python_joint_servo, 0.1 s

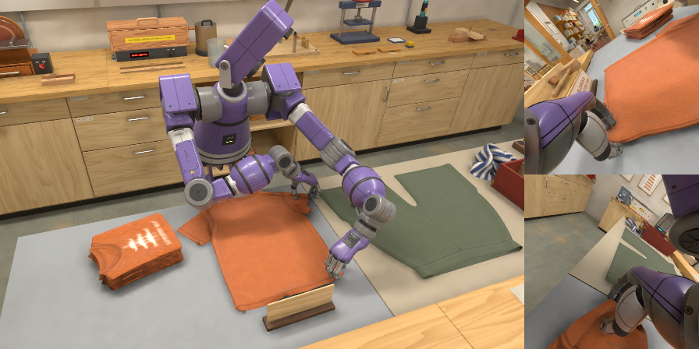R joints 81 2 -77 110 47 -74 10, 309 208 820, -1 0 -100, 8 100 0, 37, tips 15 21 124, 21 72 125, 4 73 125, -12 74 122. L joints 96 23 -44 42 84 -78 -68, 658 163 822, 1 -2 -100, -28 96 -3, 32, tips 15 -23 124, 21 -71 125, 4 -70 125, -12 -71 122. Torso joints 361. Base. Camera 1309 -327 1721, -76 28 -58, 33 94 2
right.servo_j([1.415, 0.032, -1.342, 1.912, 0.824, -1.299, 0.177])
right.gripper.move(0.037)
right.move_thumb(0.015, 0.021, 0.124)
right.move_index(0.021, 0.072, 0.125)
right.move_middle(0.004, 0.073, 0.125)
right.move_ring(-0.012, 0.074, 0.122)
left.servo_j([1.668, 0.394, -0.765, 0.739, 1.458, -1.364, -1.189])
left.gripper.move(0.032)
left.move_thumb(0.015, -0.023, 0.124)
left.move_index(0.021, -0.071, 0.125)
left.move_middle(0.004, -0.070, 0.125)
left.move_ring(-0.012, -0.071, 0.122)
torso.move(0.361)
base.move(0.000, 0.000, 0.000)

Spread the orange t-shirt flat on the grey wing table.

right.servo_j([1.412, 0.034, -1.344, 1.909, 0.821, -1.294, 0.174])
right.move_thumb(0.015, 0.020, 0.124)
left.servo_j([1.666, 0.392, -0.764, 0.734, 1.458, -1.362, -1.193])
left.move_ring(-0.012, -0.071, 0.121)
